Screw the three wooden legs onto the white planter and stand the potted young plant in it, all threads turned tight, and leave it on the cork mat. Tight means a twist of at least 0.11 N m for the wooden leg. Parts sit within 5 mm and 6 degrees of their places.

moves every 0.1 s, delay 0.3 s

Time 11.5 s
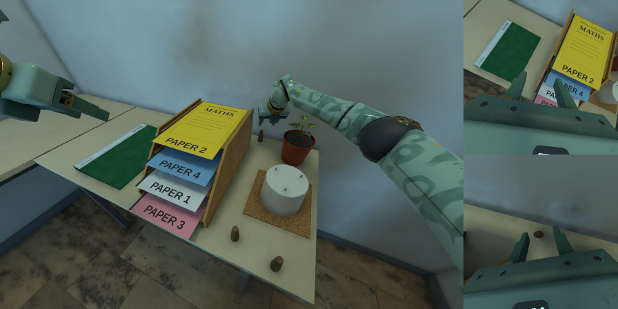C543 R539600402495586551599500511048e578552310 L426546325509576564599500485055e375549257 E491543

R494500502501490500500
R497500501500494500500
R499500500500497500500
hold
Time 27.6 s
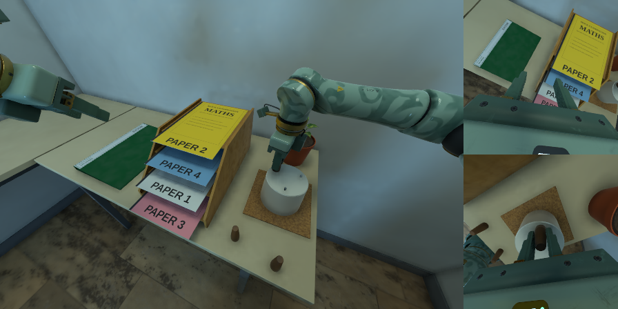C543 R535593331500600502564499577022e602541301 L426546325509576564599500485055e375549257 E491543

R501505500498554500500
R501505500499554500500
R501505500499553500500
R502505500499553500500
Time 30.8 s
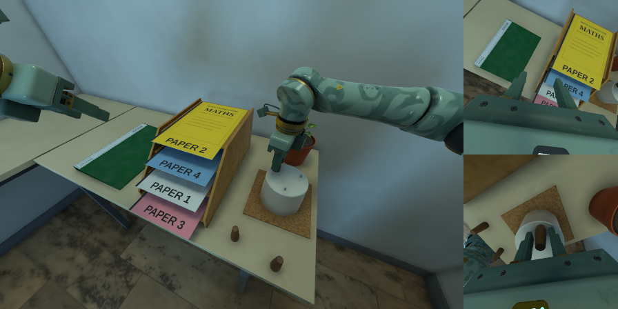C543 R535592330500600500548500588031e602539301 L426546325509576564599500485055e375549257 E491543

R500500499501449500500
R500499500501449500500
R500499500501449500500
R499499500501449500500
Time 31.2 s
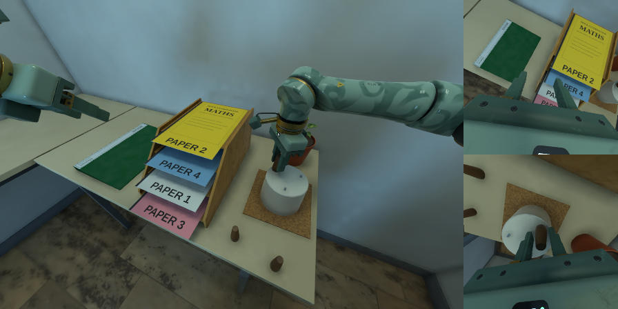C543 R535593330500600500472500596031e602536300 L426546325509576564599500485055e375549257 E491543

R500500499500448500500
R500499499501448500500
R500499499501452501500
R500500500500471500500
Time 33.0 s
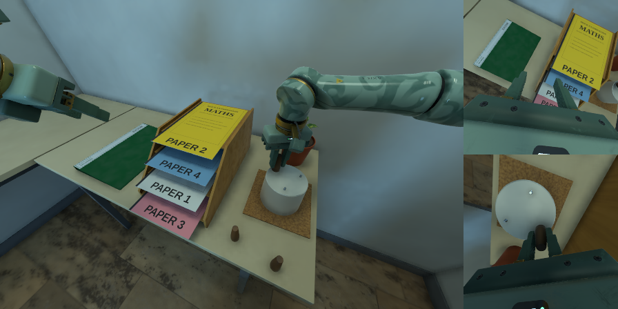C543 R535592331500600500401500485022e601530300 L426546325509576564599500485055e375549257 E491543

R500504499499551500500
R501504499499553500500
R501504499498553500500
R501504499498554500500
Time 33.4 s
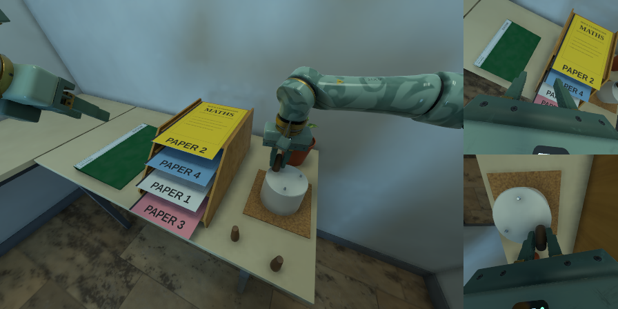C543 R535592331500600501404500527022e601531300 L426546325509576564599500485055e375549257 E491543

R501503499498553500500
R501504499498553499500
R501504499498553499500
R501504499498554500500
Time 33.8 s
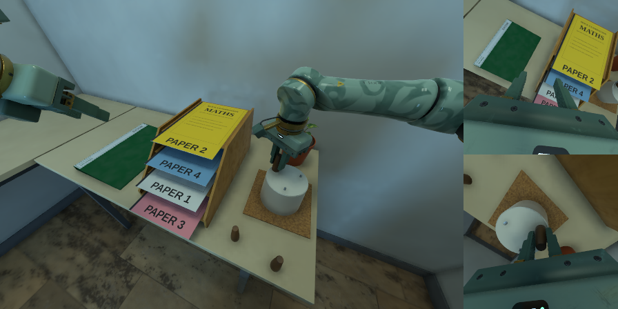C543 R535592331499600501452499588022e602534300 L426546325509576564599500485055e375549257 E491543

R501504499498554500500
R501504499497553500500
R501504499497553500500
R501504499498553500500
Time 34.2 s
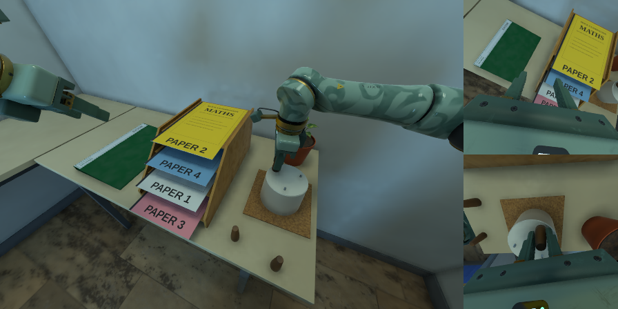C543 R535592331500600502529499596022e602538301 L426546325509576564599500485055e375549257 E491543

R501505498498554500500
R501504498498553500500
R501504498498553501500
R501504499498553501500
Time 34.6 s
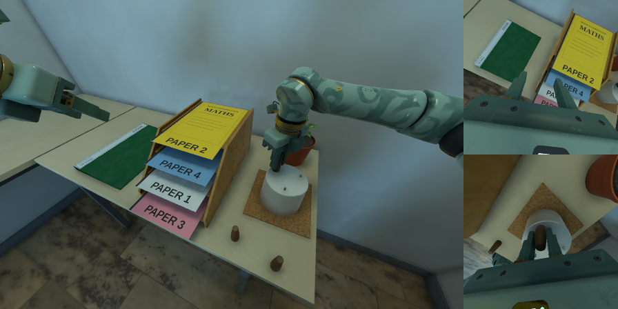C543 R535592331500600501589499546022e601541301 L426546325509576564599500485055e375549257 E491543

R501504499499553500500
R501504499499553500500
R501504499499553500500
R501505499499553500500
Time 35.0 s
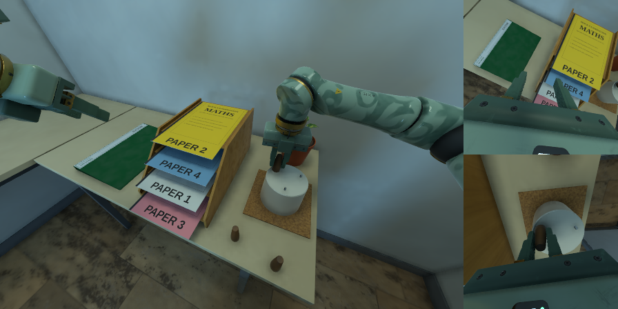C543 R535592331500600500595500468022e601545302 L426546325509576564599500485055e375549257 E491543

R501504499499553500500
R501504499498554500500
R501504499498553500500
R501504499498549500510
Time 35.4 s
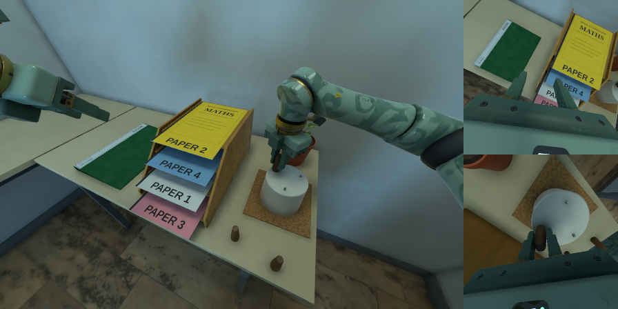C543 R535592331500600501544501410022e601550302 L426546325509576564599500485055e375549257 E491543

R501505499498532500509
R501502500499508500500
R501497499500479500500
R500495499501458500500
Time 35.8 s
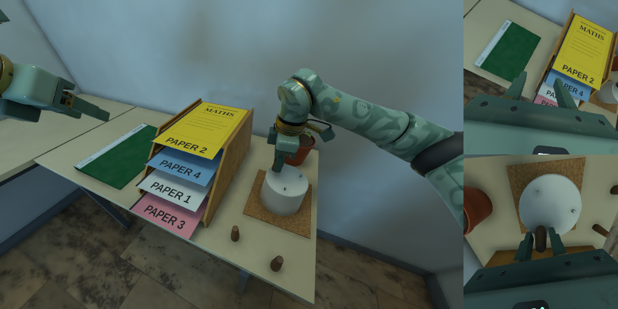C543 R535593331500600500472500404032e600555302 L426546325509576564599500485055e375549257 E491543

R500496500501450500500
R500498500500448500500
R500499499500448501500
R500499499501447501500
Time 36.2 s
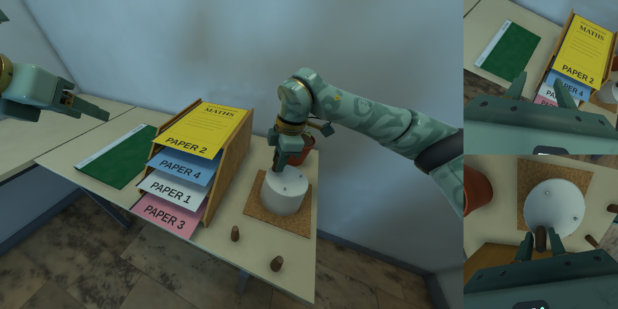C543 R535593331500600500510500400031e600553302 L426546325509576564599500485055e375549257 E491543

R500499499501447500500
R500499499501448500500
R499499500501448501500
R500500500501448501500
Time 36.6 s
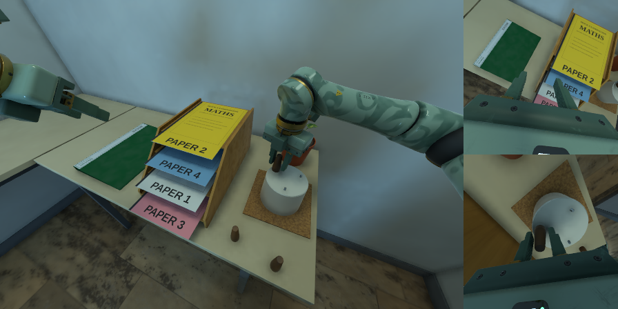C543 R535592331500600500578500438031e601548301 L426546325509576564599500485055e375549257 E491543

R500500500501448500500
R500499499501448500500
R500499499501447500500
R500499499501448501500
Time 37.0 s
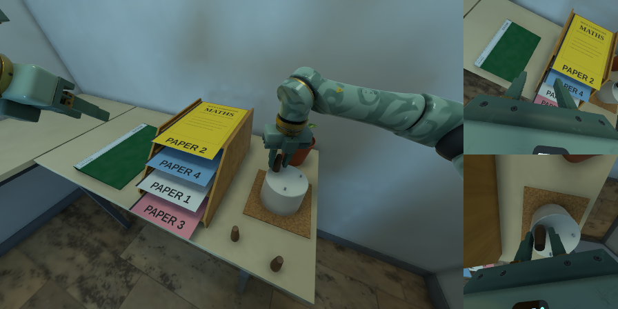C543 R535593331500600500599500512031e601543301 L426546325509576564599500485055e375549257 E491543

R500499500501448501500
R500500500501448500500
R500500499501448500500
R500499499500448500500
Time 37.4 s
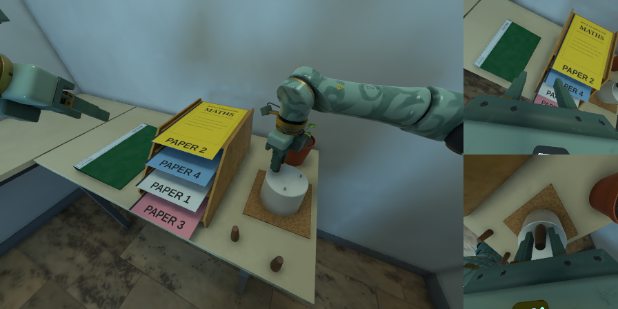C543 R535592330500600500560500580031e602539301 L426546325509576564599500485055e375549257 E491543

R500499499500448500500
R500499500501447500500
R500500500501448501500
R500499500501448501500
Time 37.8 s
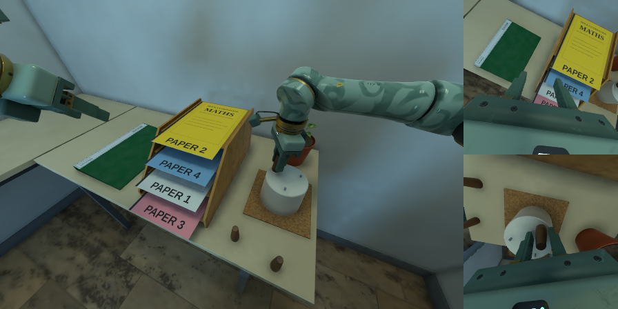C543 R535592331500600500485500599031e601536300 L426546325509576564599500485055e375549257 E491543

R500499499501448500500
R500499499501447500500
R500500499501448500500
R500500500501451500500
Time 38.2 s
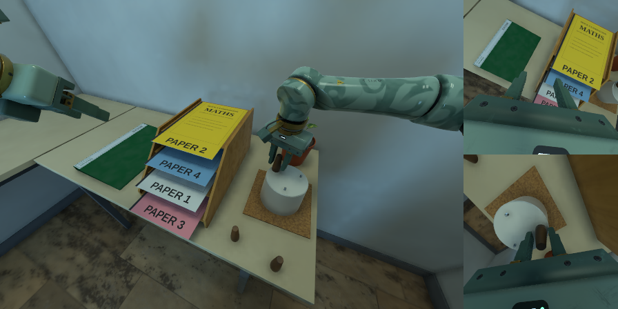C543 R535592331500600500418500558031e601533300 L426546325509576564599500485055e375549257 E491543

R500499500500470500500
R500499499500490500500
hold
R500500499500500500500
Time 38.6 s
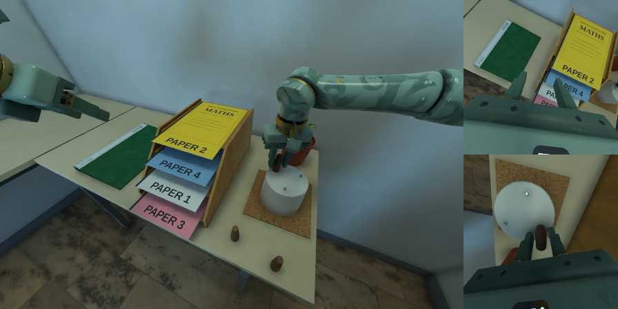C543 R535592331500600500401500486031e601530300 L426546325509576564599500485055e375549257 E491543

hold
R500500500500500500469
R500499500
hold
R500500499
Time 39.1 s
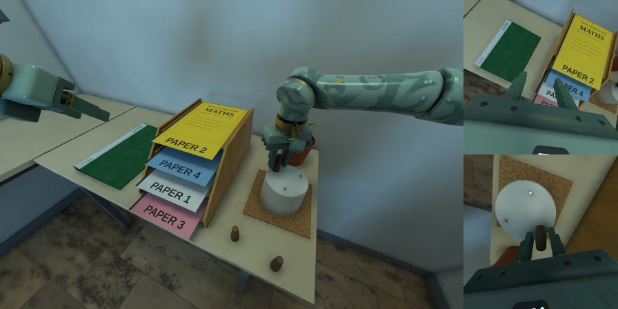C543 R535593330500600500401500485031e601530300 L426546325509576564599500485055e375549257 E491543

R500501499
R500503499
R500504499
hold
R500504499500504500500
R500504499499522500500
R500504499499542500500
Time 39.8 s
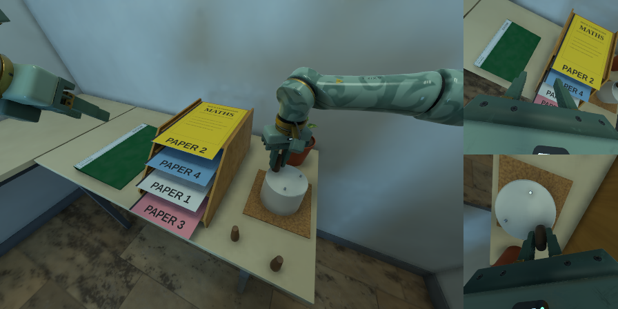C543 R535593331500600500401500485022e601530300 L426546325509576564599500485055e375549257 E491543

R501504499499551500500
R501504499498553500500
R501504499498553500500
R501504499498553500500
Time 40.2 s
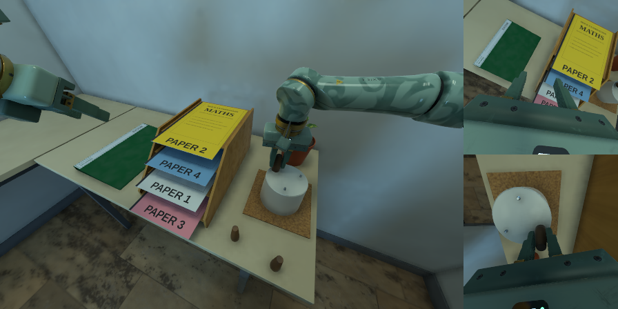C543 R535593331500600501404499527022e601531300 L426546325509576564599500485055e375549257 E491543

R501504499498553499500
R501504499498553499500
R501504499498554499500
R501504499498553500500
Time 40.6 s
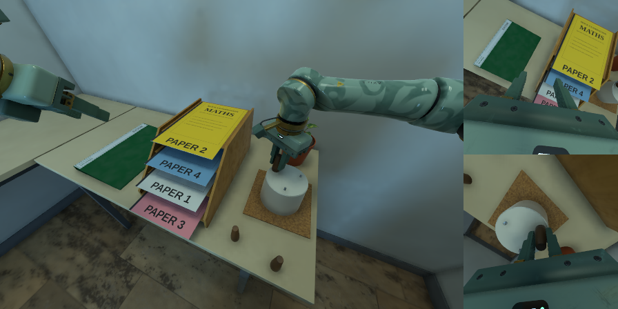C543 R535593331499600501451499587022e602534300 L426546325509576564599500485055e375549257 E491543

R501504499498553500500
R501504499498553500500
R501504499497553500500
R501504499497553500500
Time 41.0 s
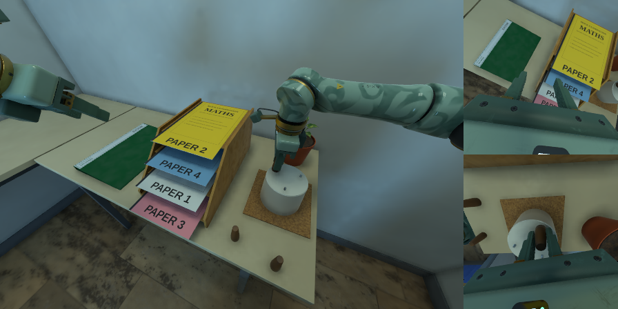C543 R535593331500600501529499596022e602537301 L426546325509576564599500485055e375549257 E491543

R501504499498553500500
R501504499499554500500
R501504499499554501500
R501505499498553501500
